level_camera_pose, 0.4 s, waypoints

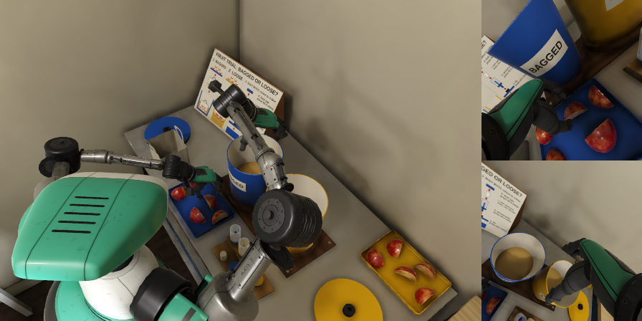R 52 723 708, 1 100 -1, 82 0 57, 96, tips 15 -12 123, 21 106 124, 4 106 125, -13 107 122, -28 104 102. L -118 1050 754, 2 100 1, -89 2 -46, 49, tips 15 -15 124, 24 -78 126, 6 -80 125, -10 -40 66, -21 -39 59. Base. Camera 1898, 0 76 65, 100 0 0
R513681427501600499582500557096t500500500i500500500m500500500r500500500l500500500 L471763438502600501411502454049t500500500i500500500m500500500r500500500l500500500 B500500500

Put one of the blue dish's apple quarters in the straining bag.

L471765439502600500412502453050t500501500i500499500l500500501 B500500501
